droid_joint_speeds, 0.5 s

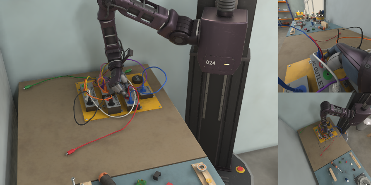R joints 152 52 107 129 -102 -65 -134, 219 -346 45, 15 63 -76, 97 -23 0, 0, tips 10 32 103, 14 49 106, 6 38 53, -9 36 47, -18 35 43. Torso joints 574. Base. Camera 1360 4 829, -81 -21 -55, -25 97 -1

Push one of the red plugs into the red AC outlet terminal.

[-0.11, -0.04, 0.17, -0.22, -0.38, -0.01, 0.15, 1.00, 0.002, 0.000, 0.002, 0.000, 0.000, 0.000, 0.000, 0.000, 0.000, 0.000, 0.000, 0.000, 0.000, 0.000, 0.000, 0.000, 0.000, 0.000, 0.000]
